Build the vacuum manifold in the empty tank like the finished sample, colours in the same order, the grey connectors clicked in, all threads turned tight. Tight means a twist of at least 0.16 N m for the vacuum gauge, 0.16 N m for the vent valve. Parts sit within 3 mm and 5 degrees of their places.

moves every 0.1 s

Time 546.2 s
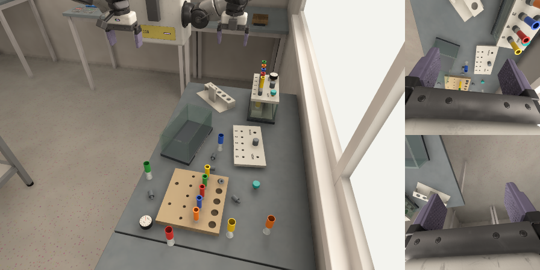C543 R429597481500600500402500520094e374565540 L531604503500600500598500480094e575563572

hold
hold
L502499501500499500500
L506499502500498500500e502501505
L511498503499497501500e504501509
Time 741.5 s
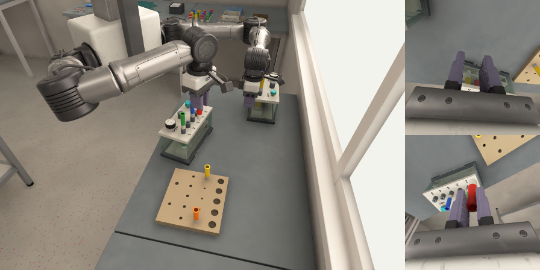C543 R500611406500600499443500418015e427580371 L546642450500600500478500403027e557601531

R496503565500503500500
R496507564500503500500
R496516562501503500500
R497525558501503500500
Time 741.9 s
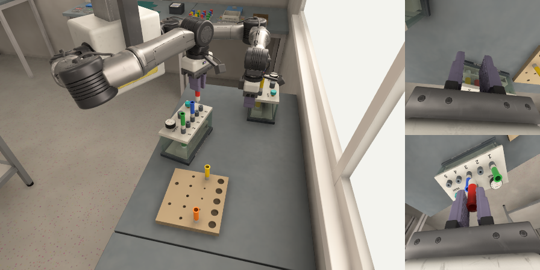C543 R497614434500600499440500420015e438577378 L546642450500600500478500403027e557601531

R497536546501503500500e525509516
R498543532501503500500e519514510
R499539517501503500500
R500529506
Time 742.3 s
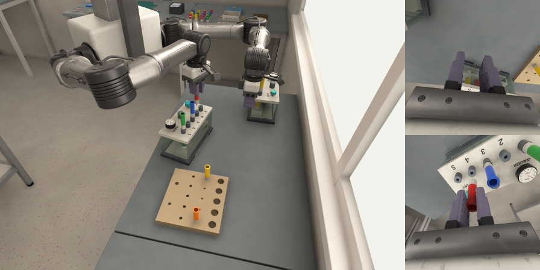C543 R496630449500600500436500423015e447582383 L546642451500600500478500403027e557601531

R500515501
hold
R500500499
R500500499
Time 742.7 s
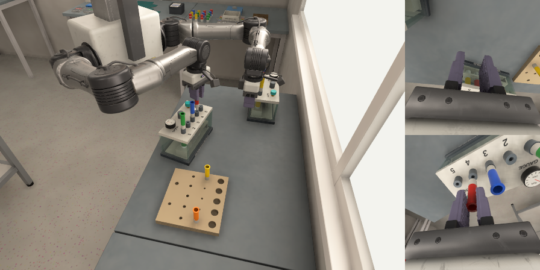C543 R496634449500600500436500423015e447584383 L546642450500600500477500403027e557601531

hold
hold
R500503500
R500505500500499500500
R500505500500492500500
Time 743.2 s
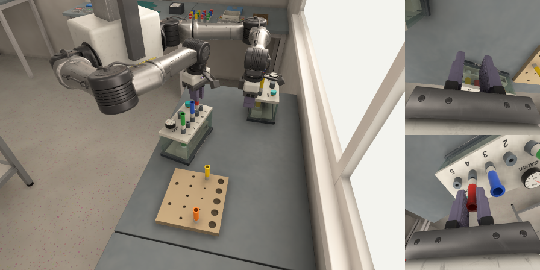C543 R496635449500600500436500423015e447585383 L546642450500600500478500403027e557601531

R500504500500485500500
R500504500500482500500
R500503500500482500500
R500503500500482500500
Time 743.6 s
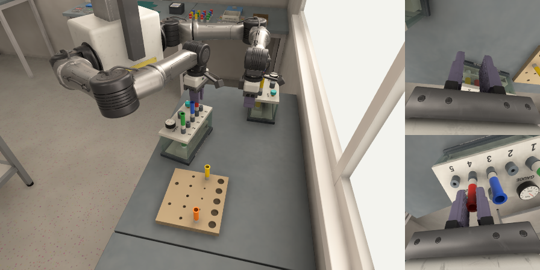C543 R496636449500600500457500410015e448588383 L546642450500600500478500403027e557601531

R500504500500482500500
R500504500500489500500
R500504500
hold
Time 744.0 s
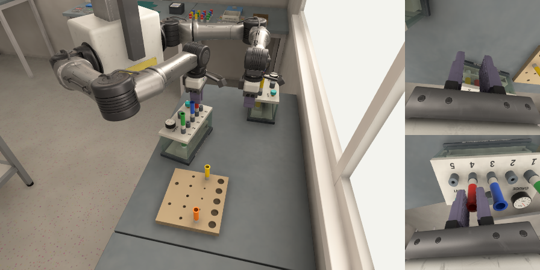C543 R496638449500600500472500404015e448590382 L546642450500600500478500403027e557601531

hold
R500501500500500500510
R500501500500500500508
hold
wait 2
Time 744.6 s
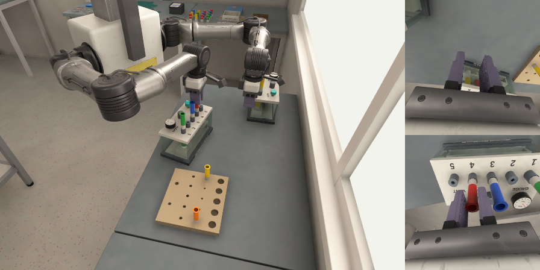C543 R496638449500600500472500404023e448590382 L546642450500600500478500403027e557601531

hold
hold
hold
R500490500
R500480499
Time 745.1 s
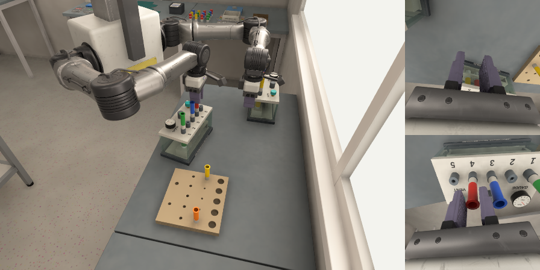C543 R496636449500600500472500404023e448589382 L546642451500600500478500403027e557601531

R500479493
R500484484
R500492467500502500500
R500498452500504500509e472500479 L499501498500500500505
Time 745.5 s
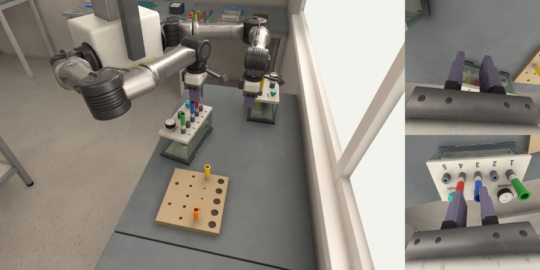C543 R496630438500600500470500405023e443586379 L547642451500600500478500403027e557601531

R500504443500506500500 L493503489500501500500e499499490
R500508439500507500500 L485505478500502500500e497497476
R500510438499508500500 L476507465500504500500
R501510439499508500500 L469510455500505500500
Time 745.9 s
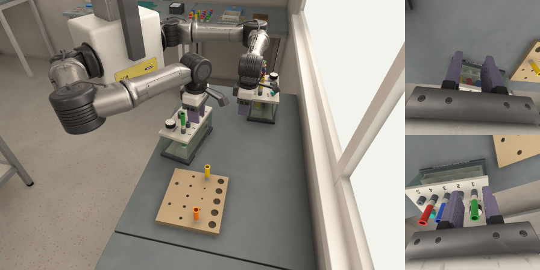C543 R497633413500600500460500408032e429589369 L539645439500600500473500404032e556601522

R500511439500507500500 L465512449500506500500
R500511439500507500500 L465512448500506500500
R500510439499508500500 L465512448500506500500e477505444
R501511439499508500500 L465512448499506500500e473505445
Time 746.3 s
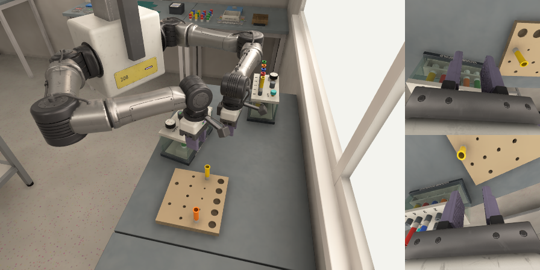C543 R497638386500600500450500413032e420594364 L524650417500600501465500406032e549604498

R501511440500508500500 L465512448499505499500e469506447
R501513440500508500500 L465513449499505499500e465505450
R501518442499507500500 L467515452500506500500
R501525445499507500500 L472517459500505500500
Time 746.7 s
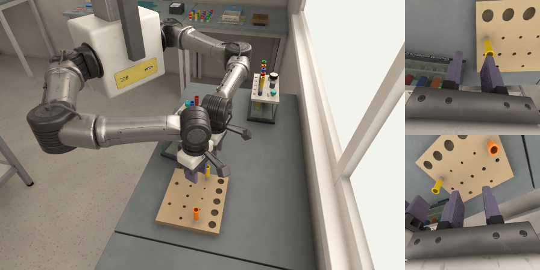C543 R498645361500600500441500419032e416598362 L510656395500600501457501410032e534607476

R501533456500507500500 L482518474499503500500
R501540468500507500500 L493517488499502500500
R502536484499505499500 L500512497
R502527495499503499500
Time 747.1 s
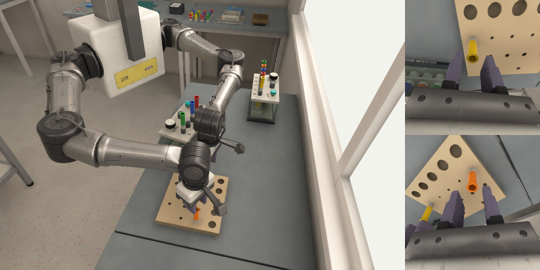C543 R498659349500600500434500425032e418606362 L507662390500600500455500411032e527611469

R501514500
hold
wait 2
R500500500
hold
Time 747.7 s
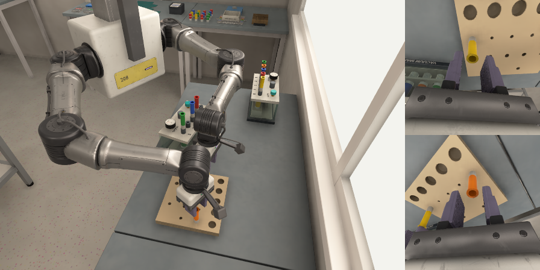C543 R498662349500600500434500425032e418608362 L507662390500600500455500411032e527611469

R500504500 L500504500
R501512500 L500511500
R500517500 L499517501
R500518500 L499518501
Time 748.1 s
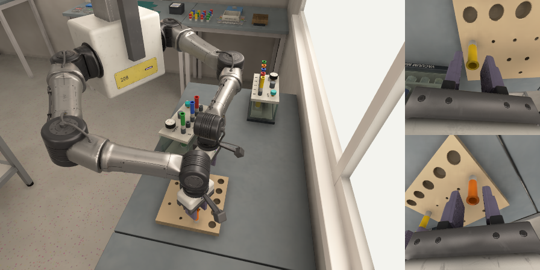C543 R498667349500600500434500425032e418610363 L506667390500600500455500411032e527613469

R500513500 L500513500
R500506500
L500501500
hold
R500500500500500500480 L500500500500500500480
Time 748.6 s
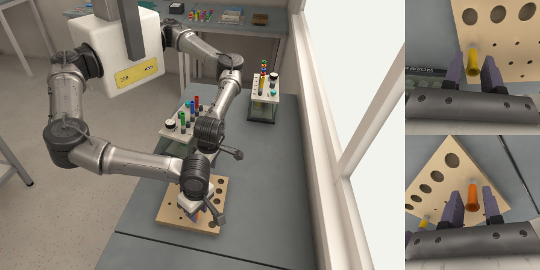C543 R498669349500600500434500425032e418612363 L507669390500600500455500411032e527615469

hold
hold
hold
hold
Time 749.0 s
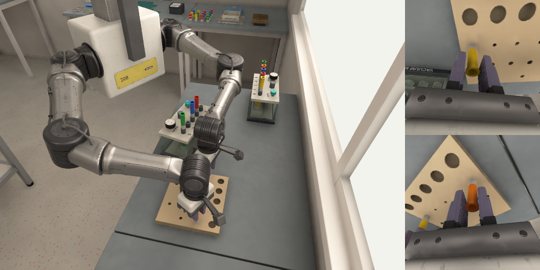C543 R498669349500600500434500425016e419612363 L507669390500600500455500411019e527615469

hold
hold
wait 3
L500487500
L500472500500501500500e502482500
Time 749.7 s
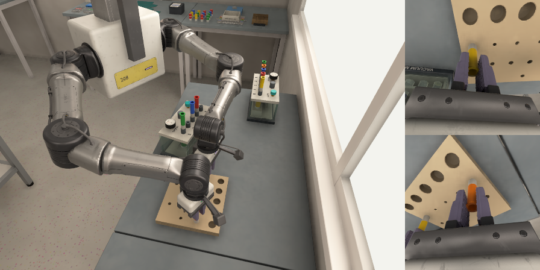C543 R498669349500600500434500425015e419612363 L506667390500600500455500411015e527614469

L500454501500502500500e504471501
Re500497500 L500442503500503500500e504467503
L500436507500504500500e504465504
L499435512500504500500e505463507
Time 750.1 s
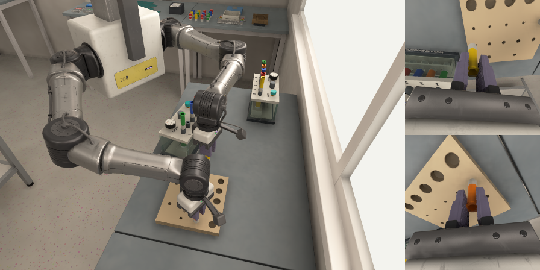C543 R498669349500600500434500425015e419611363 L506644391500600499451499413015e529601470

L499437519501504500500
L498440526501504500500
L497448536500503500500
L496457546500503500500
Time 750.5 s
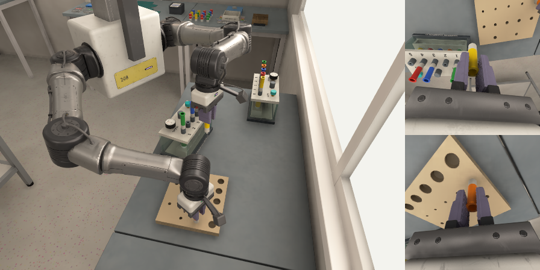C543 R498669348500600500434500425015e419611363 L505619402500600499447500415015e534588478

L496471557501504500500e525479540
L495486563501504501500e526478548
L494498566501504501500e525487549
L494505566501504501500e524498548
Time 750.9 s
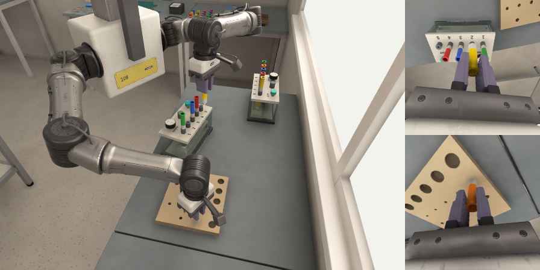C543 R498669349500600500434500425015e419611363 L503611428501600499442500419015e544580497

L495514564501503501500
L495524560501503501500
L496537548501503500500
L497545533501503500500
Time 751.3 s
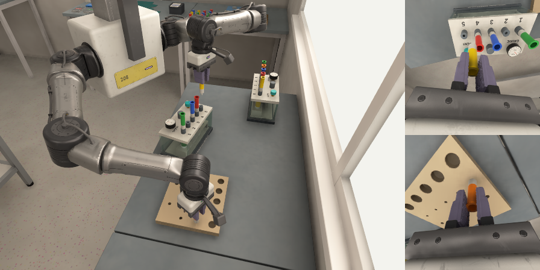C543 R498669349500600500434500425015e419611363 L501620453501600499438500422015e552585515

L498542518501503501500
L499532507e504517505
L500517501500501500500
hold
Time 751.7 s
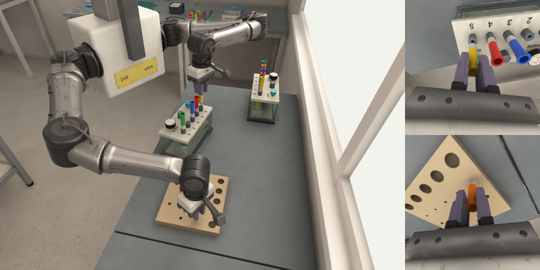C543 R498669349500600500434500425015e419611363 L500634457500600500436500423015e554592518

hold
L500500500
hold
L500503500
L500505500500498500500
L499505500500492500500
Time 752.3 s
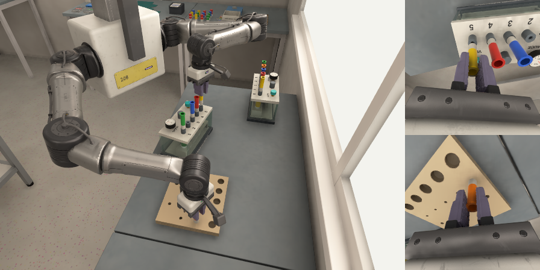C543 R498669349500600500434500425015e419611363 L500635457500600500436500423015e554593518

L499504500500486500500
L500504500500482500500
L500503500500481500500
L500503500500481500500
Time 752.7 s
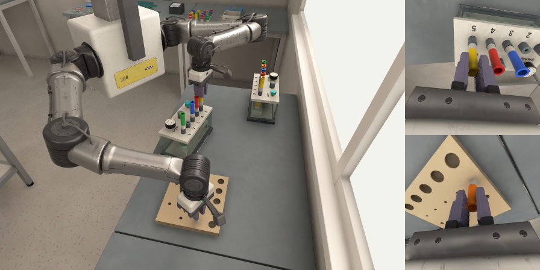C543 R498669349500600500434500425015e419611363 L500636457500600500457500410015e554594518

L500504500500483500500
L500504500500490500500
L500504500500496500500
hold
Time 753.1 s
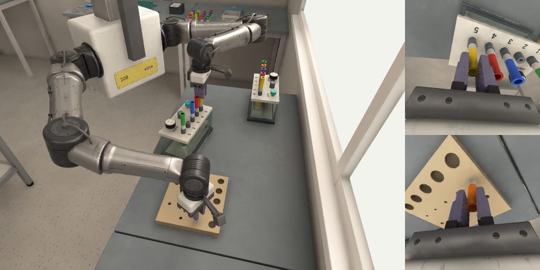C543 R498669349500600500434500425015e419611363 L500638457500600500473500404015e555594518

hold
L500502500500500500510
L500502500500500500508
hold
hold
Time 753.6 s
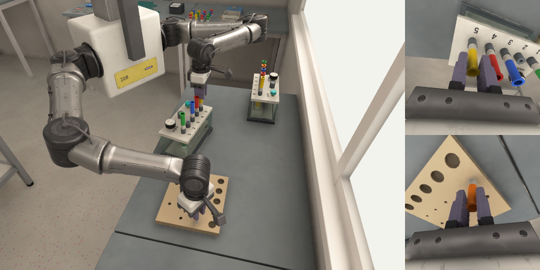C543 R498669349500600500434500425015e419611363 L500638457500600500473500404023e555594518

hold
hold
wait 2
R500487500 L500489501
R500472501 L501478501e498484503
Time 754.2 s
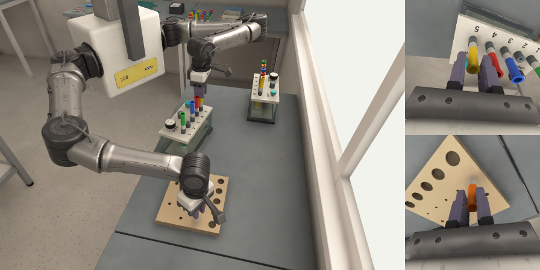C543 R498666349500600500434500425015e418610363 L500635458500600500473500404023e555593518

R501454501 L508475501
R500443504 L517479502
R499437509 L533485506
R498437513 L547491510
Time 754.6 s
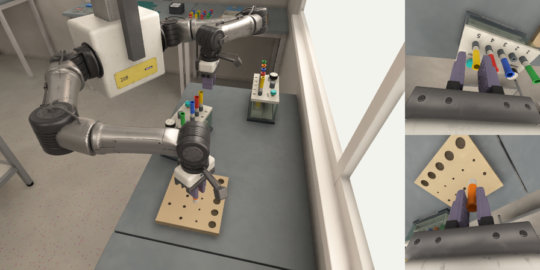C543 R498641351500600500434500425015e417599362 L510627459500600500473500404023e555589525

R498439521 L555495512
R498442529500499500500 L554498512
R496450538e498471505 L542499509e502504526
R495458547 L528500505e500501515
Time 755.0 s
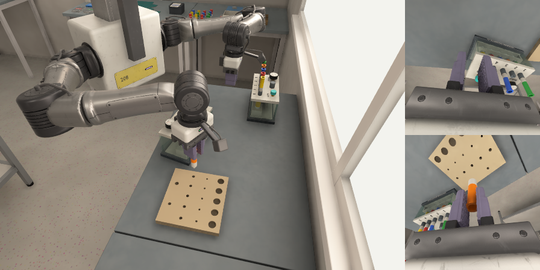C543 R496618365501600499434500425015e416587364 L530626464500600500473500404023e556592540

R494470555 L514500502e500500507
R494482562501499501500
R493492565
R493499566
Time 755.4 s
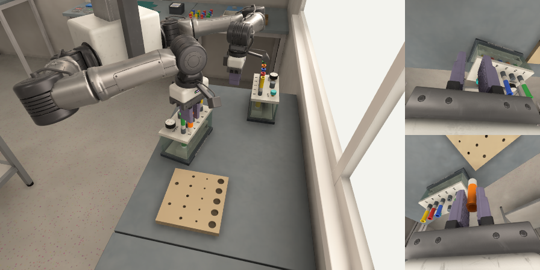C543 R493610391500600499435499424015e416580366 L532626465500600500473500404023e556592542

R494504566
R494509566e517493509
R494516565501499500500e521495511
R494524560
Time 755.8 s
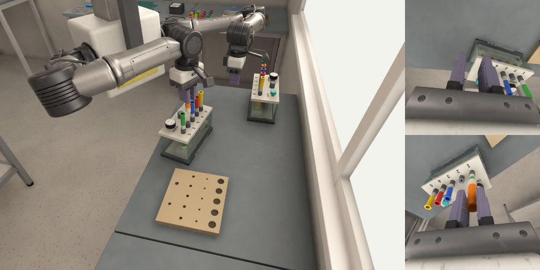C543 R490615419500600499436499424015e423577370 L532626464500600500473500404023e556592542

R495536549
R497544535
R498541520
R499530508
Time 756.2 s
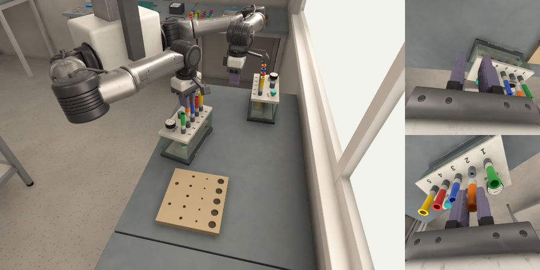C543 R488631431500600500435500424015e432583372 L532626465500600500473500404023e556592542

R500516502
R500506500
hold
hold
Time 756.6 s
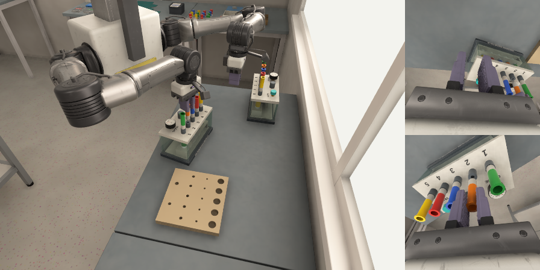C543 R488634431500600500436500424015e432586372 L532626464500600500473500404023e556592542

R501502499
R501504499500498500500
R500504500500492500500e500500500
R500504500500485500500
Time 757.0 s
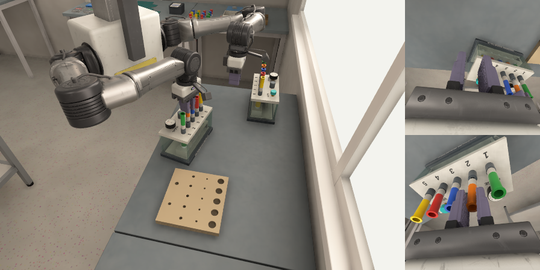C543 R488635431500600500442500419015e432586372 L532626464500600500473500404023e556592542

R500503500500482500500
R500503500500482500500
R500504500500482500500
R500504500500482500500
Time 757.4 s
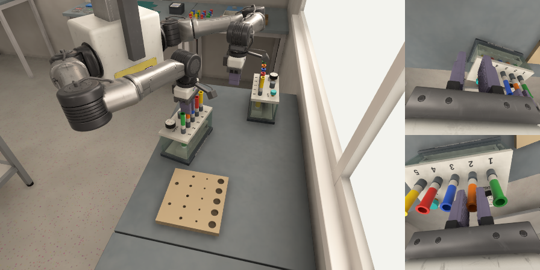C543 R488637431500600500466500406015e433589371 L532626464500600500473500404023e556592542

R500504500500489500500
R500504500
hold
R500501500500500500500
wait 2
R500501500500500500510
R500501500500500500508
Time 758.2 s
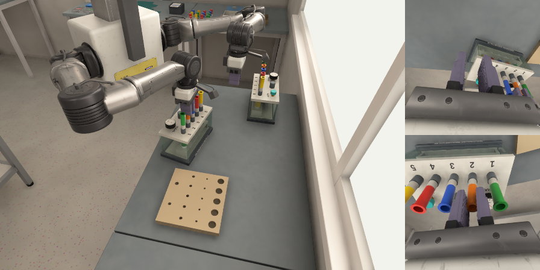C543 R488638431500600500473500404015e433590371 L532626464500600500473500404023e556592542

hold
hold
hold
hold
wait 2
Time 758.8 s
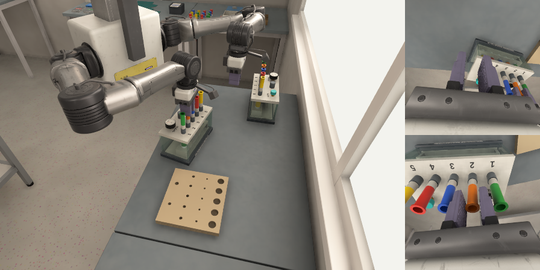C543 R488638431500600500473500404023e433590371 L532626464500600500473500404023e556592542

R500488500
R500476498
R502471488
R503474474500500500537
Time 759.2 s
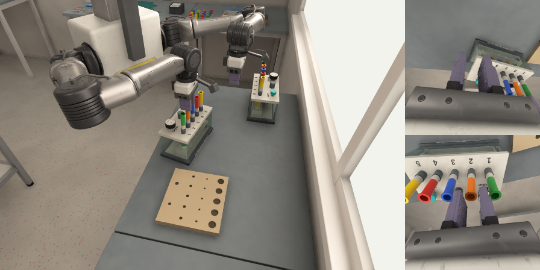C543 R489630429500600500473500404023e431586371 L532626465500600500473500404023e556592542

R505478456e476491490
R507482442
R507484436
R507487439
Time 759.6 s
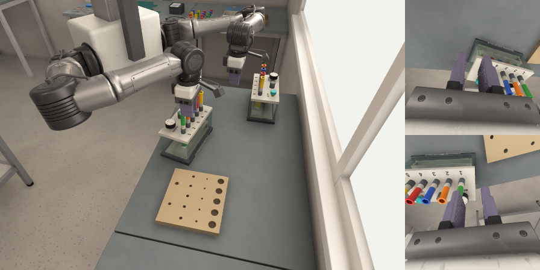C543 R492622407500600501473501404033e421584366 L532626464500600500473500404023e556593542

R506491452
R504494467
R502497483
hold
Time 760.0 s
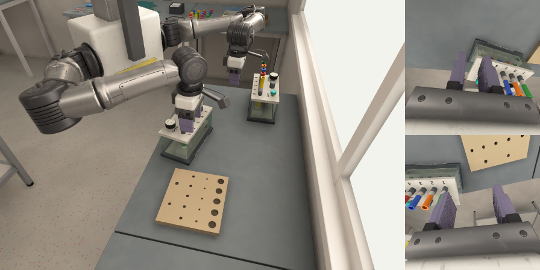C543 R494619392500600501473501404060e417585365 L532626464500600500473500404023e556593542

hold
hold
hold
hold
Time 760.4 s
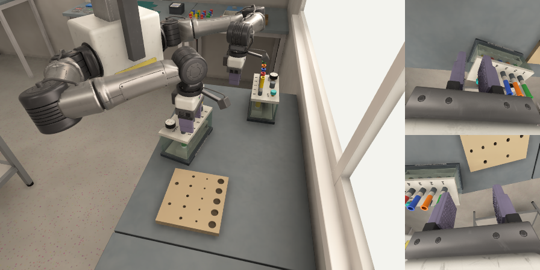C543 R494619391500600500473500404060e417585365 L532626464500600500473500404023e556593542

hold
hold
hold
hold
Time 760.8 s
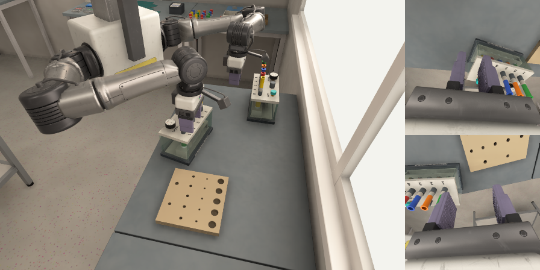C543 R494619392500600500473500404060e417585365 L532626464500600500473500404023e556593542

done
